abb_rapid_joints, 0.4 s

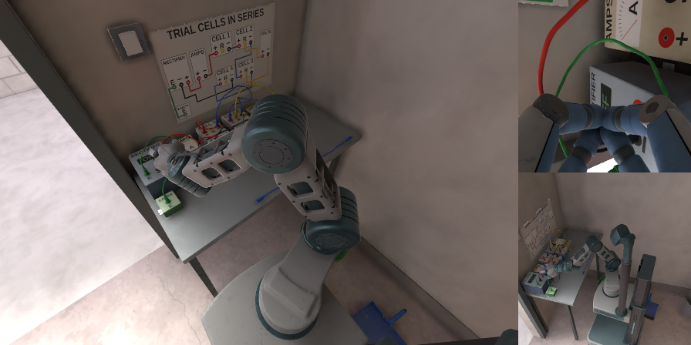R joints 70 -116 24 114 36 -9 -106, 618 81 155, 87 6 -50, -41 66 -63, 0, tips 0 -11 155, 9 0 154, 0 8 153, -15 0 157. Torso joints 528. Base. Head -34 50. Camera 4 120 696, 53 -36 -77, -56 -83 0
MoveAbsJ [69.7,-115.7,24.4,113.7,35.8,-8.6,-106.1], vmax, fine, tool0;
g_MoveTo 0.0;
Set_thumb [0.0,-11.4,155.5];
Set_index [8.7,0.0,154.1];
Set_middle [0.0,7.6,153.1];
Set_ring [-14.8,0.0,156.9];
Set_torso [528.2];
Set_base [0.0,0.0,0.0];
Set_head [-33.9,50.0];

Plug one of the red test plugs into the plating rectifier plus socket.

MoveAbsJ [69.0,-116.1,27.1,113.9,38.0,-10.8,-105.1], vmax, fine, tool0;
Set_thumb [0.0,1.5,148.6];
Set_index [-8.1,0.0,143.2];
Set_middle [0.0,-6.1,144.2];
Set_ring [8.2,0.0,142.9];
